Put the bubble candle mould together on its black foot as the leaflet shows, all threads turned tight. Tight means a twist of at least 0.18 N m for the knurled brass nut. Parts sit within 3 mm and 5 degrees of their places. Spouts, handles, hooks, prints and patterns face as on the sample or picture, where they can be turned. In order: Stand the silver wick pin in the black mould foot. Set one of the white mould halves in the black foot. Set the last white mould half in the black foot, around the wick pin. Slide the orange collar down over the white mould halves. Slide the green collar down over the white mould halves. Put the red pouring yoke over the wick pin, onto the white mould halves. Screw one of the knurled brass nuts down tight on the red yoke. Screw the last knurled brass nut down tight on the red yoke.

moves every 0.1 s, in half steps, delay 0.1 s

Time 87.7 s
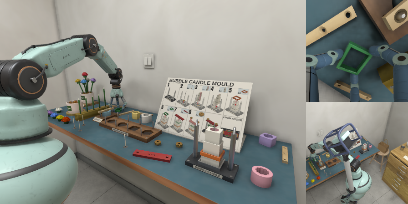C515 R435586539499600501404499528058t500463645i535513646m466512645e417485463

R517412476498504500500
R533416456500510500500
R548436435500516500500
R556454420500522500500
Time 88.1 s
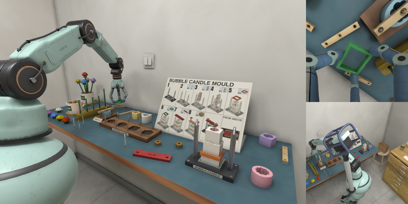C515 R441568530500600501406499535058t500463645i535513646m466512645e419466454

R562466416498528500500m528493490
R562474414498530500500i472493490
R565480411498532500500
R563484411498532500500
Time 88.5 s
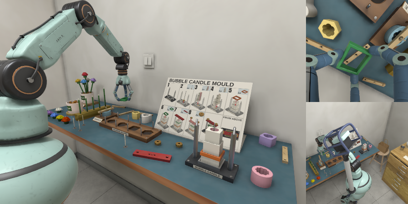C515 R455562511499600502416499555058t500463645i535513646m466512645e424453443

R565486411500532500500
R564486413500530500500
R565484411498532500500
R563484411498532500500
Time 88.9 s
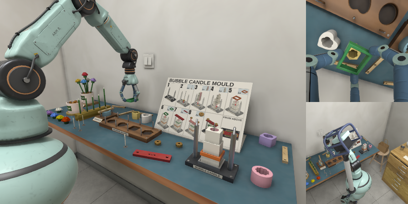C515 R469558492499600502432498573058t500463645i535513646m466512645e429446432

R563484411500532500500
R563484411500532500500
R563484411498532500500t500506499
R564482413498530500500
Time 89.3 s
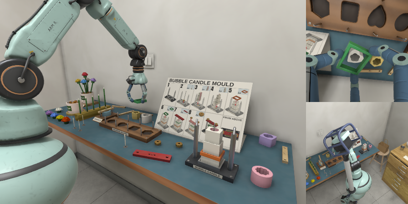C515 R481555475499600503449497586058t500463645i535513646m466512645e432441425

R564482413498530500500m528494490
R565482411500532500500
R563482411500532500500
R563482411498532500500i471494490
